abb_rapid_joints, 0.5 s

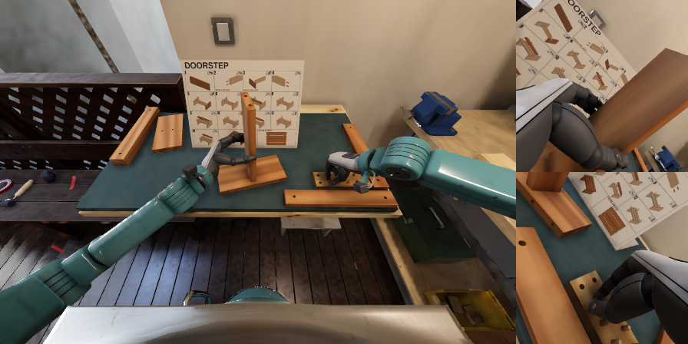R joints 61 65 -71 122 50 -55 37, 459 -235 61, 1 0 -100, 91 42 1, 0, tips 15 38 124, 16 56 126, 6 44 67. L joints 24 34 -44 115 -10 -17 136, 498 29 164, 26 -97 0, -97 -26 0, 68, tips 16 -5 125, 21 -88 126, 4 -89 125. Torso joints 334. Base. Head 0 52. Camera 135 0 509, 62 0 -78, 0 -100 0
T_ROB_R: MoveAbsJ [61.3,65.4,-70.7,122.0,49.8,-55.2,37.4], vmax, fine, tool0;
T_ROB_R: g_MoveTo 0.0;
T_ROB_R: Set_thumb [15.1,38.2,124.4];
T_ROB_R: Set_index [16.0,56.1,125.7];
T_ROB_R: Set_middle [6.4,43.9,66.6];
T_ROB_L: MoveAbsJ [23.7,34.0,-43.7,115.3,-10.2,-17.3,136.2], vmax, fine, tool0;
T_ROB_L: g_MoveTo 68.4;
T_ROB_L: Set_thumb [15.9,-5.1,124.5];
T_ROB_L: Set_index [21.3,-88.2,125.5];
T_ROB_L: Set_middle [3.8,-88.8,125.1];
Set_torso [334.3];
Set_base [0.0,0.0,0.0];
Set_head [-0.1,51.5];

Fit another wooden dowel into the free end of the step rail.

T_ROB_R: MoveAbsJ [63.6,66.0,-69.2,123.5,53.1,-57.9,36.7], vmax, fine, tool0;
T_ROB_R: Set_thumb [16.0,47.1,121.7];
T_ROB_R: Set_index [16.9,48.5,123.5];
T_ROB_R: Set_middle [6.4,43.9,64.0];
T_ROB_L: MoveAbsJ [23.7,34.0,-43.7,115.4,-10.2,-17.3,136.2], vmax, fine, tool0;
T_ROB_L: g_MoveTo 53.7;
T_ROB_L: Set_thumb [20.5,-50.2,114.5];
T_ROB_L: Set_index [20.1,-57.6,121.3];
T_ROB_L: Set_middle [4.2,-72.4,123.0];
Set_base [-0.1,0.1,0.0];
Set_head [0.0,51.4];
